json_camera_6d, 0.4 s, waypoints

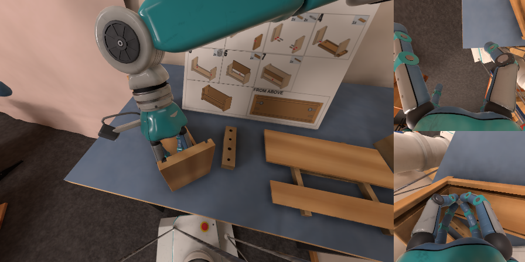R -45 61 288, 18 84 51, 35 -54 76, 10, tips 0 -11 123, 11 0 124, 0 12 123, -12 0 123. L -320 -32 156, 0 60 80, 87 -40 30, 112, tips 0 63 123, 96 0 109, 0 -63 124, -95 0 109. Base. Head -5 52. Camera 309, 0 -62 -79
{"right": {"position": [-0.045, 0.061, 0.288], "rotation": [-0.917, -0.040, 0.397, 0.354, -0.538, 0.765], "gripper": 0.010, "thumb": [0.000, -0.011, 0.123], "index": [0.011, 0.000, 0.124], "middle": [0.000, 0.012, 0.123], "ring": [-0.012, 0.000, 0.123]}, "left": {"position": [-0.320, -0.032, 0.156], "rotation": [-0.497, -0.694, 0.521, 0.868, -0.397, 0.298], "gripper": 0.112, "thumb": [0.000, 0.063, 0.123], "index": [0.096, 0.000, 0.109], "middle": [0.000, -0.063, 0.124], "ring": [-0.095, 0.000, 0.109]}, "base": [0.000, 0.000, 0.000], "head": [-0.089, 0.907]}

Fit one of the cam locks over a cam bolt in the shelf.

{"right": {"position": [-0.045, 0.059, 0.288], "rotation": [-0.917, -0.040, 0.397, 0.354, -0.538, 0.765], "gripper": 0.000, "thumb": [0.000, -0.005, 0.120], "index": [0.000, 0.000, 0.118], "middle": [0.000, 0.002, 0.118], "ring": [-0.001, 0.000, 0.118]}, "left": {"position": [-0.320, -0.032, 0.156], "rotation": [-0.498, -0.694, 0.521, 0.867, -0.397, 0.301], "gripper": 0.113, "thumb": [0.000, 0.063, 0.123], "index": [0.096, 0.000, 0.109], "middle": [0.000, -0.064, 0.124], "ring": [-0.097, 0.000, 0.108]}, "base": [0.000, 0.000, 0.000], "head": [-0.091, 0.908]}
